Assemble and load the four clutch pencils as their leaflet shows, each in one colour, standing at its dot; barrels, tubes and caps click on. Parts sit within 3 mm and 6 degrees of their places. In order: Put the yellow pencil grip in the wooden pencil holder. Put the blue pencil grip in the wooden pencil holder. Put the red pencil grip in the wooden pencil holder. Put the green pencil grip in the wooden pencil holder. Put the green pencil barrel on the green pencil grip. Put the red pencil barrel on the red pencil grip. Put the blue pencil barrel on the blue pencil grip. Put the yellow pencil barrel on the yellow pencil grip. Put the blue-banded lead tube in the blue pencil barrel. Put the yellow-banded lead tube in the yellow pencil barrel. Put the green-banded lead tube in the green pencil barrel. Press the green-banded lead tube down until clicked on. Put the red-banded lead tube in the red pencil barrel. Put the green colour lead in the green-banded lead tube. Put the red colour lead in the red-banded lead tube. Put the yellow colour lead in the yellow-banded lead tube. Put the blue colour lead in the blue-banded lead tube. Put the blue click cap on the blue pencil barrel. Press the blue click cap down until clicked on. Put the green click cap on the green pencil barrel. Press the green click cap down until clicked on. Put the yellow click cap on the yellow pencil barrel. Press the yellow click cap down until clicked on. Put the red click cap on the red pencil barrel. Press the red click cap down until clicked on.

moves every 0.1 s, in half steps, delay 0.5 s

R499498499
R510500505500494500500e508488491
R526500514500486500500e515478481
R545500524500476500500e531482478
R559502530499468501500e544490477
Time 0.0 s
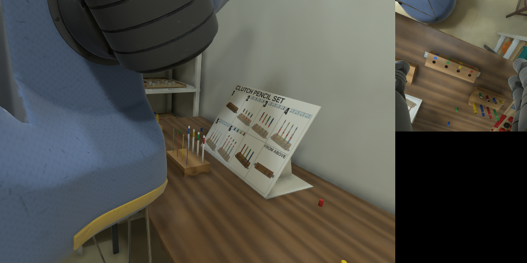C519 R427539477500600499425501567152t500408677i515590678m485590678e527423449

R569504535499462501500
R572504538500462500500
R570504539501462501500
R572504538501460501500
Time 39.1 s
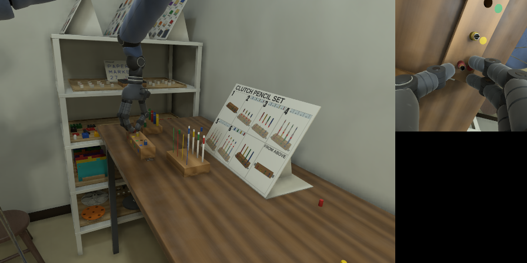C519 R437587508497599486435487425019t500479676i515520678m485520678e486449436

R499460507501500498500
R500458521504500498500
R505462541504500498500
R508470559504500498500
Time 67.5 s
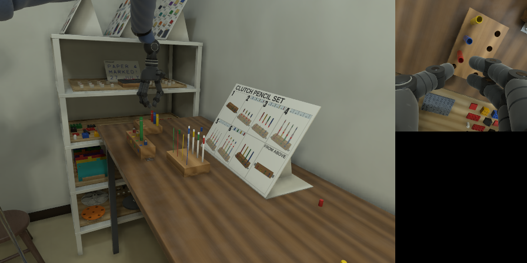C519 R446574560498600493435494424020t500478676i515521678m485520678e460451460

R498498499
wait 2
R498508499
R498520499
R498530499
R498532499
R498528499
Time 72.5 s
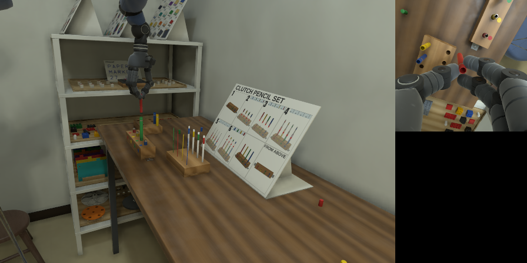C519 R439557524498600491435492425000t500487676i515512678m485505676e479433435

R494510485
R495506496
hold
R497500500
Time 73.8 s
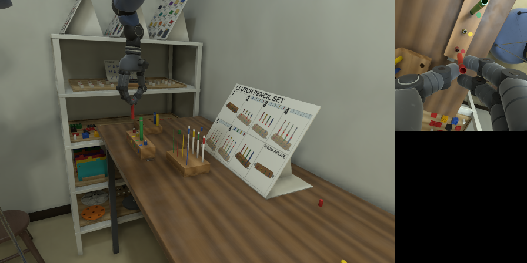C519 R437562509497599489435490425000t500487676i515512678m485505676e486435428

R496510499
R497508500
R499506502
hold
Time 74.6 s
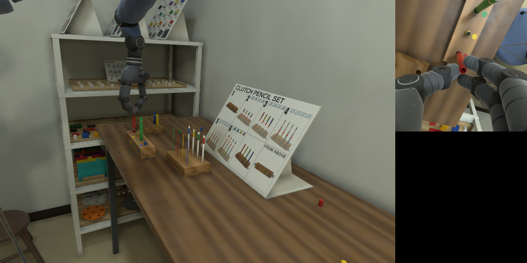C519 R437570509497599489435490425000t500487676i515512678m485505676e487440429

hold
Rt500504498i500491496
hold
hold
R496502499t500508497i500489496m500498499
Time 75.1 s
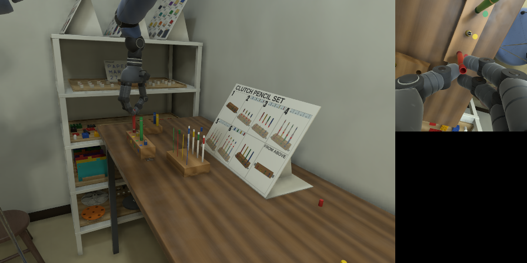C519 R437570509497599489435490425000t500487676i515512678m485505676e487440429

R497502497501500498500m500497499
R497504497503500500500t500509497
R497506497503500500500t500508497i500488495
R497508497503500500500
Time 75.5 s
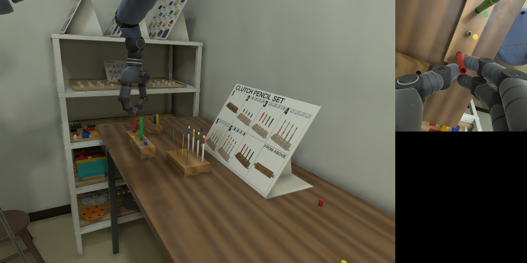C519 R437570509497599489435490425000t500487676i515512677m485505676e487441429

R497508497503500500500
R497510497
R498510499
R498508499
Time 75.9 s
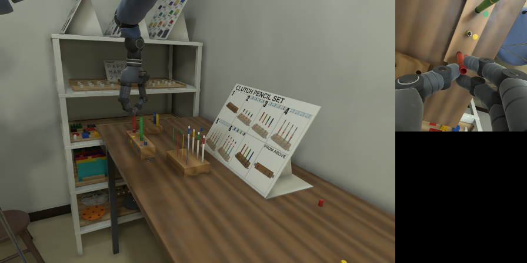C519 R437571509497600491435491425000t500488675i515512678m485503675e488441429

hold
hold
R497498500
hold
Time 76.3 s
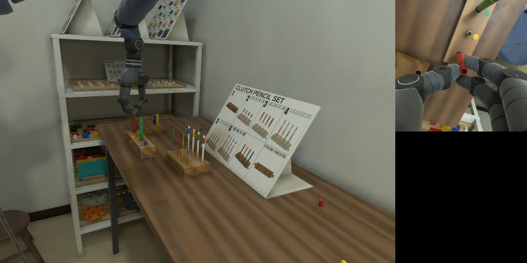C519 R437572508497600492435492424000t500488675i515512677m485503675e489441428

hold
hold
hold
R497498500
hold
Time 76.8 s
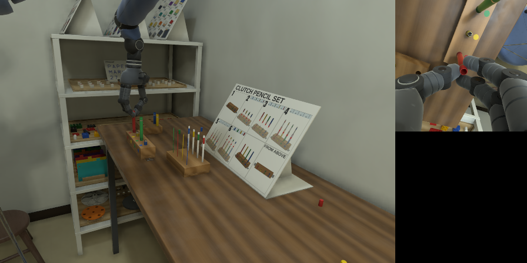C519 R437571508497600492435492424000t500488675i515512678m485503675e489441428

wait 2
Rt500506498i500490496
Rt500502499i500496499m500499500
Rt500499500i500501500m500501500
Rt500498500i500502500m500502500
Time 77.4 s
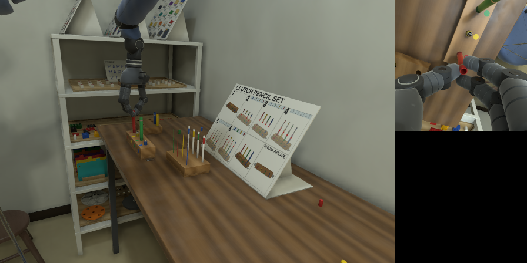C519 R437571509497600492435492424000t500488675i515512678m485503675e489441428

Rt500497500i500503500m500504500
Rt500496500i500504500m500505501
Rt500492501i500507500m500513502
Rt500494501i500505500m500513502
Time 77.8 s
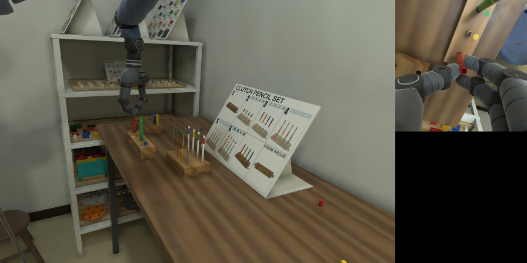C519 R437571508497600492435492424000t500487676i515514678m485503675e489441428

Rm500511502
hold
Rm500503501
hold
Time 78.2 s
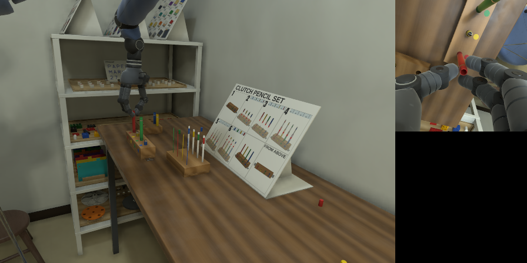C519 R437571509497600492435492424012t500481676i515519678m485512676e489441428

hold
R497500500
R497502497
R497488497
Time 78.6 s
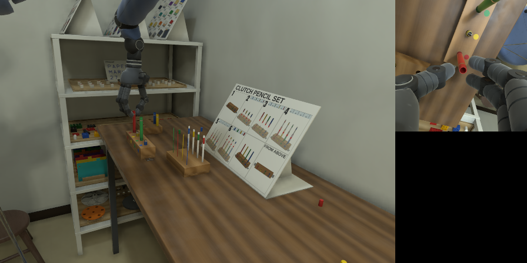C519 R437571508497600492435492424019t500479677i515520678m485519678e489441428

R497466500
R498448506
R499444510
R505458528
R513478550500500497500
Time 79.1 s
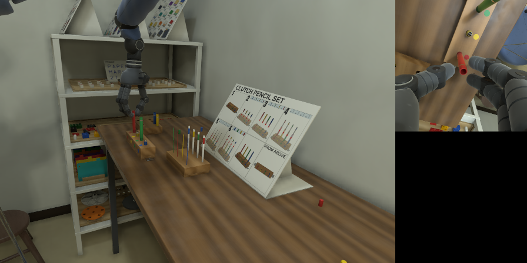C519 R437571508497600492435492424019t500479677i515520678m485520678e489441428

R519496571e468504544
R524508583e464512553
R529518593e460524560
R528526597e456532565
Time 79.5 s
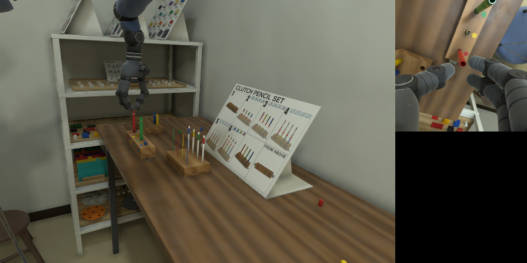C519 R438561511497600492435492424019t500479677i515521678m485520678e487436427

R527528593e457538563
R523528582503500497500
R520524566
R515520554
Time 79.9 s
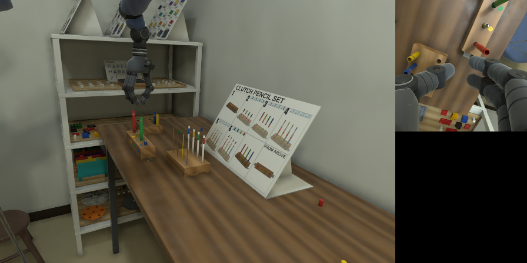C519 R443563527498600492435492425019t500479677i515521678m485520678e479438437

R511520540
R507522529
R503518515
R499512504
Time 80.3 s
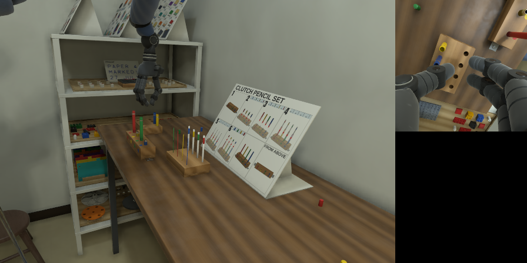C519 R448568543498600491435492425019t500479677i515521678m485520678e470445450

hold
hold
hold
R500510500501500498500
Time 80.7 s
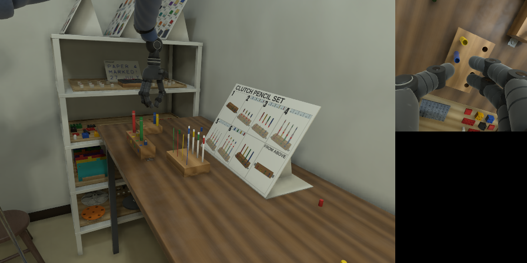C519 R450573551498600492435493425019t500479677i515521678m485520678e466449455

R500522500
R500530500
R497530500
R497526500
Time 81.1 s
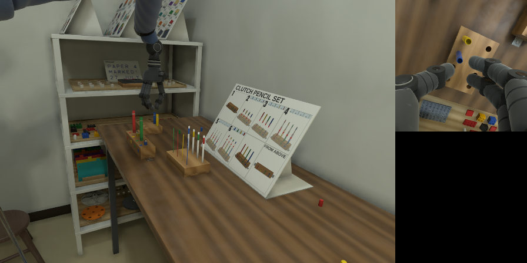C519 R450574552499600492435493425019t500479677i515521678m485520678e467450455

R498520499503500500500
R498510499
hold
hold
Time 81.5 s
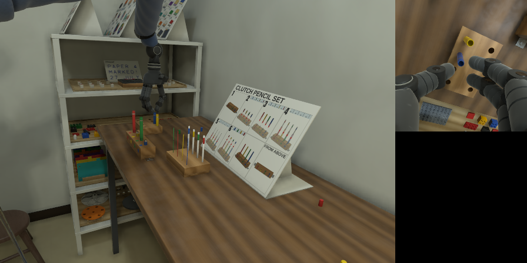C519 R451580552499600493435494424019t500479677i515521678m485520678e467454456

hold
Rt500505500i500495500m500495500
hold
Rt500505500i500495500m500495500
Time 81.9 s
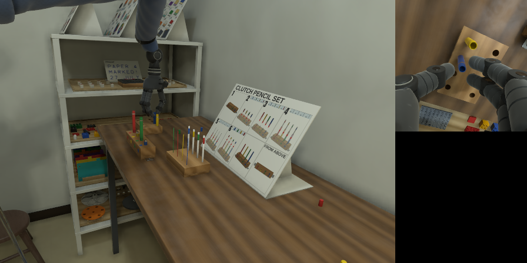C519 R451583552499600494435495424019t500479677i515521678m485520678e469456455

Rt500505500i500495500m500495500
Rt500505500i500495500m500495500
Rt500505500i500495500m500495500
Rt500500499i500500499m500495500
Rt500502499i500498499m500499500
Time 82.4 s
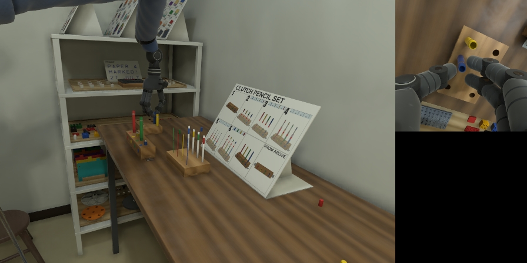C519 R451583552499600494435495424010t500483677i515516678m485516678e469456455

Rt500505498i500495498m500498499
Rt500508497i500493498m500497498
Rt500508497i500492497m500496498
hold
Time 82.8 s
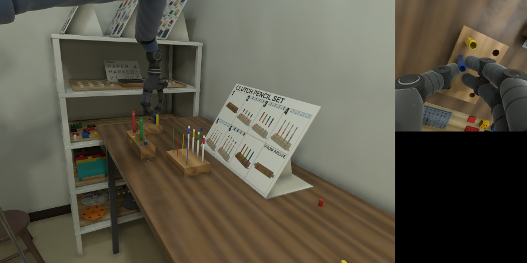C519 R451583552499600494435495424004t500486677i515514679m485510678e469455455

Ri500491497
hold
hold
R498486499
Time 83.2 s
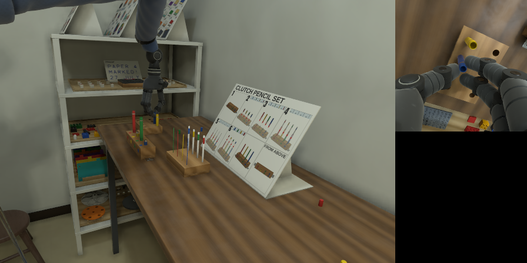C519 R451583552499600494435495424000t500488676i515514678m485507677e469456455

R498474499
R498462499
R496452499
R497436497e486464498
R498426493497500500500e485456493
